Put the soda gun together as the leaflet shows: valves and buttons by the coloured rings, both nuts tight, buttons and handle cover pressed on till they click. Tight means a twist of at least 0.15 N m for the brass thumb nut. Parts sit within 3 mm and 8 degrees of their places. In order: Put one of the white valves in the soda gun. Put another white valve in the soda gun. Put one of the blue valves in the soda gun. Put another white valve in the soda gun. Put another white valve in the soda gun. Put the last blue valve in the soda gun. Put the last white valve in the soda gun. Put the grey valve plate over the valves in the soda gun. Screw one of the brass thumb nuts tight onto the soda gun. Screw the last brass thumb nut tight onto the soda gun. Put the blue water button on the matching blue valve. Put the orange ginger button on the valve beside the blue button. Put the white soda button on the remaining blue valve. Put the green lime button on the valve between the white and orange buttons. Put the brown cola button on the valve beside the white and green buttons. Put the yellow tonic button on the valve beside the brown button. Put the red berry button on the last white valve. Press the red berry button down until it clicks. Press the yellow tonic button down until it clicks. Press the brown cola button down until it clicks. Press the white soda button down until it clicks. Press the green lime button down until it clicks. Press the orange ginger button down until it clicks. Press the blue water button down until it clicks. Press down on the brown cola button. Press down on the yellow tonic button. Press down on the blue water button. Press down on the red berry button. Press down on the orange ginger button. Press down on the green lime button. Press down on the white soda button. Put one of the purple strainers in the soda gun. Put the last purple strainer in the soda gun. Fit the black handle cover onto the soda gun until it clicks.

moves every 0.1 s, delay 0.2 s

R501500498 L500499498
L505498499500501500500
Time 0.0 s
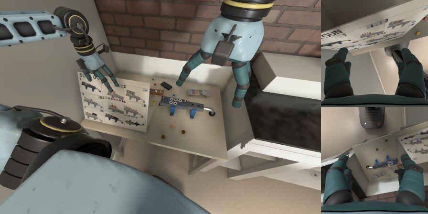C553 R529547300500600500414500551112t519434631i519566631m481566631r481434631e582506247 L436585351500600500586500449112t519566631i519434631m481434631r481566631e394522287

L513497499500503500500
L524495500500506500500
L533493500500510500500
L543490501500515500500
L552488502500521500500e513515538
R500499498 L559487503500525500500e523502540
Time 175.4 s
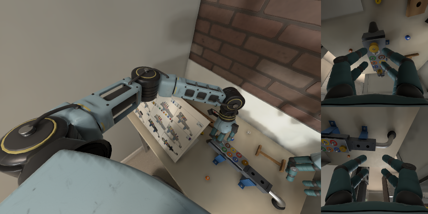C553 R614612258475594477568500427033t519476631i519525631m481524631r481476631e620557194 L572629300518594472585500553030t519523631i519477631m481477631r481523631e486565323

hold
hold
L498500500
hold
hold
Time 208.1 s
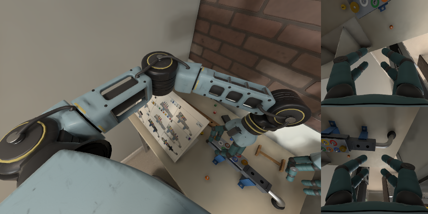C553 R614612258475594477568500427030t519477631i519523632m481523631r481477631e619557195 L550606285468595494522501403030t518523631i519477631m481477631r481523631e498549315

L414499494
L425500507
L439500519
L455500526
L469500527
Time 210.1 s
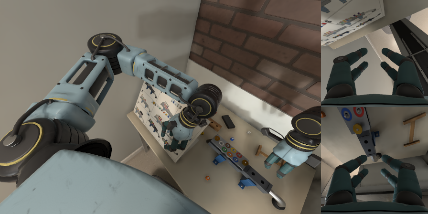C553 R606616269517594470587500549030t519477631i519523632m481523631r481477631e620560212 L508605290466594493523501403030t518523631i519477631m481477631r481523631e461545333

R487503518500439500500
R486503518500439500500
R486503518500439500500
R485503519500439500500e501497494
R483503518500439500500e502496490
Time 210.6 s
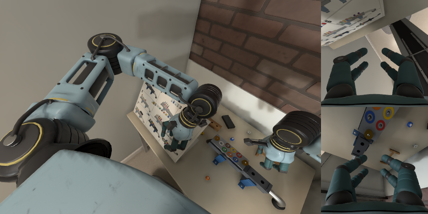C553 R602617277533594492524500597030t519477631i519523632m481523631r481477631e620560214 L508605290466594493523501403030t518523631i519477631m481477631r481523631e462545333

R482503518500439500500e502495489
R481503517501439500500e501497487
R481503517501439500500e501496487
R480503516501439500500
R480503516501439500500
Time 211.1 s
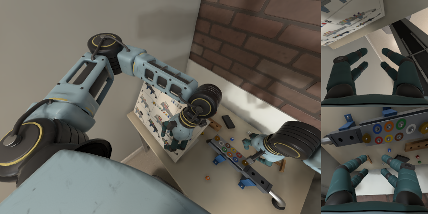C553 R595619285528594519445500584030t519477631i519523632m481523631r481477631e620559211 L508605290467594493523500403030t518523631i519477631m481477631r481523631e461545333

R479503515501439500500
R478503515501439500500
R477503514501439499500
R477503513501439499500
R477503512501438500500e499499513
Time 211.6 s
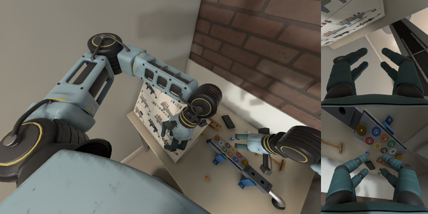C553 R588620291508594533403500525030t519477631i519523632m481523631r481477631e621558207 L508605290467594493523501403030t518523631i519477631m481477631r481523631e461545333

R477503511500439500500e499499518
R477503511500439500500e498500524
R477503511501439500500e496502530
R477503511501439500500
R477503511501441500500
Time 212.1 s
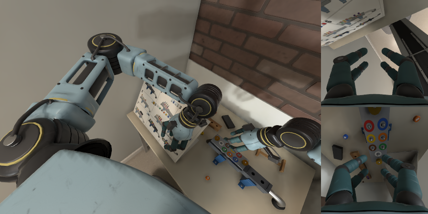C553 R578622296479594527420500440030t519477631i519523632m481523631r481477631e620558211 L508605290467594493523501403030t518523631i519477631m481477631r481523631e461545333

R477503511501444500500
R478504510501449500500
R480504509501456500500
R483503508501465500500
R487502507500473500500
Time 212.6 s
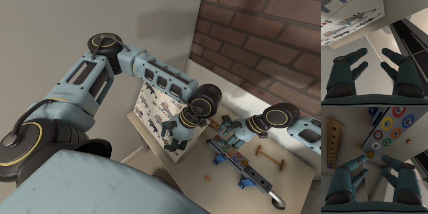C553 R570624300466594505483500401030t519477631i519523632m481523631r481477631e617560225 L508605290467594493523501403030t518523631i519477631m481477631r481523631e462545333

R490501505500482500500
hold
hold
hold
hold
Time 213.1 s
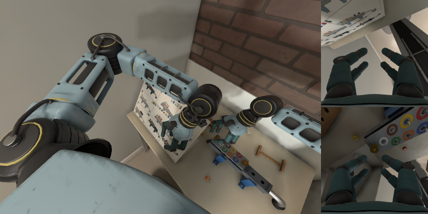C553 R566624302466594495514500401030t519477631i519523632m481523631r481477631e613562235 L508605290467594493523501403030t518523631i519477631m481477631r481523631e462545333

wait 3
R500500499
hold
hold
R500504499500497500500e499499502
R501508499500495500500e498500504
R501511499500493500500
R501512499501493500500
R500512499
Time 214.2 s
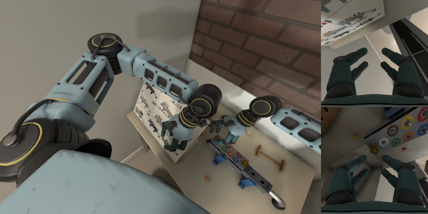C553 R566626302466594494516500401030t519477631i519523632m481523631r481477631e613562235 L508605290467594493523501403030t518523631i519477631m481477631r481523631e462545333

R499513499
R499512499500498500500
R499510499
R499506499
hold
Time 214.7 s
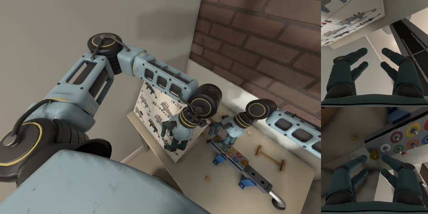C553 R566630302466594493523501403030t519477631i519523632m481523631r481477631e612564236 L508605290467594493523501403030t518523631i519477631m481477631r481523631e461545333

hold
hold
R499500499500501499500t500505500i500494500m500496501r500505500
R499500499500503499500
Rt500505500i500494499m500495500r500506500
R500500500500504500500t500501499i500498499m500498499r500502499
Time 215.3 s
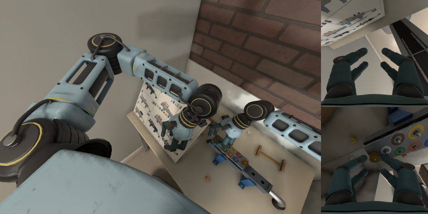C553 R566632302466594492523500403029t519478631i519522632m481522631r481478631e612564237 L508605290467594493523501403030t518523631i519477631m481477631r481523631e462545333

R500500500500504500500t500505499i500493498m500493498r500507498
R499499500500507500500t500508498i500487496m500488496r500512496
R499499501501517500500t500511496i500482493m500484494r500516494
R499499502501528500500r500512495
R500499504500543500500t500511496i500483493m500492497e509497482
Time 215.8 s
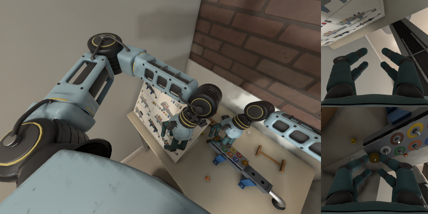C553 R566632302467594494518500402017t519483631i519517631m481514630r481487630e612564236 L508605290467594493523500403030t518523631i519477631m481477631r481523631e462545333

R501499505500554500500t500509497i500484494m500496499r500504499e509496481
R502499506500563501500e509494481
R503499506500568501500t500508497i500485495m500497499r500503499
R504499505501570501500t500507498i500486495m500498499r500502499
R505499505501571501500i500488496m500499500r500501500
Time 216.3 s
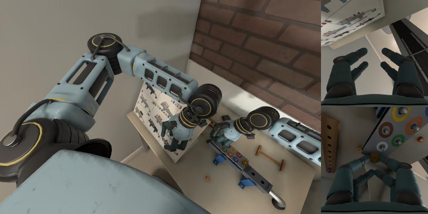C553 R566633304469594512464500407016t518484630i519516631m481507628r481494628e615564230 L508605290467594493523500403030t518523631i519477631m481477631r481523631e462545333

R505499503501571501500t500506498i500488496m500501500r500499500
R506499502501571501500t500505498i500489496
R506500501501569501500t500504499i500491497m500502501r500498501
R506499500501565500500m500502501r500497501
R505499500501556500500r500498501
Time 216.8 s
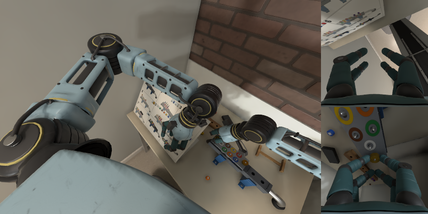C553 R569632307491594533403500474017t518484631i519517631m481508628r481493628e616564227 L508605290467594493523500403030t518523631i519477631m481477631r481523631e462545333

R504499499500545500500e491506518
R503499499500530500500i500492498
Rt500504499m500501500r500499500
Ri500493498m500502501
Rt500503499r500498501
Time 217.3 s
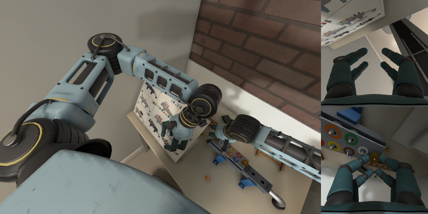C553 R572632307515594531410500544017t518484631i519517631m481509629r481491629e613568233 L508605290467594493523501403030t518523631i519477631m481477631r481523631e462545333

hold
Rm500501500
Rt500502499i500495499
R500498500t500501500i500498500
R500496500500497500500t500499500i500501500
R499491500500487500500t500497500i500503500m500503500r500497500
R497486501500473500500t500495500i500505500m500505501r500495500
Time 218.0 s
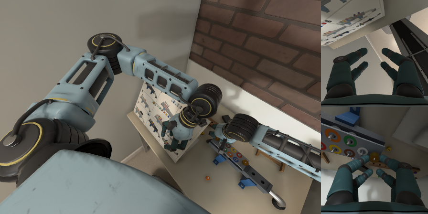C553 R572632306517594530413500549018t518483631i519517632m481511629r481489630e613568234 L508605290467594493523501403030t518523631i519477631m481477631r481523631e462545333

R494487500500457500500t500495500i500506499m500509501r500491500
R493492499500444500500i500504499m500509501r500492501
R492497499500435500500r500493501
R492499498501430500500i500500499
R493500497501428500500i500499500e504493492
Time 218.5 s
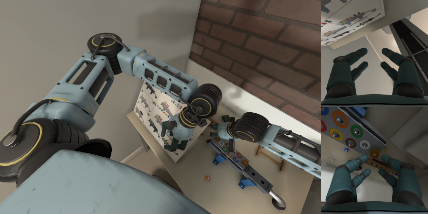C553 R571629307508594533402500522029t518478631i519523631m481517630r481483630e615565230 L508605290467594493523500403030t518523631i519477631m481477631r481523631e462545333

R493500496501427500500e500494502
R494500495501430500500
R494501494501434500500m500501500
R495503494501443501500
R496506495500453501500
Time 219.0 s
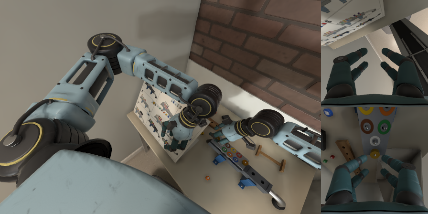C553 R567629306476594523431500428030t518477631i519523631m481522631r481478631e617562227 L508605290467594493523501403030t518523631i519477631m481477631r481523631e461545333

R498508497500469500500
R499509498
hold
R499504498
hold
